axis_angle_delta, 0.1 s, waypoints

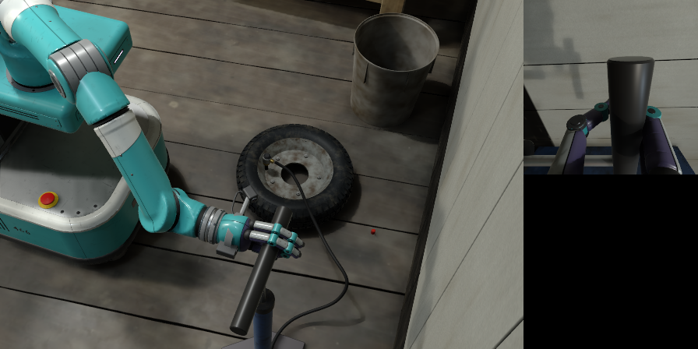R 706 -279 599, 100 -1 -2, 2 1 100, 0, tips 0 1 120, 10 11 124, -10 11 125. Camera 807 -729 1482, -18 54 -82, 95 32 0

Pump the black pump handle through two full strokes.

position: 0.1 0.1 -1.9; rotation: 0.43 -0.82 0.38 1.6; gripper: 0.0; thumb: 0.0 1.9 -1.4; index: 0.0 -2.6 -1.3; middle: 0.0 -2.7 -1.3
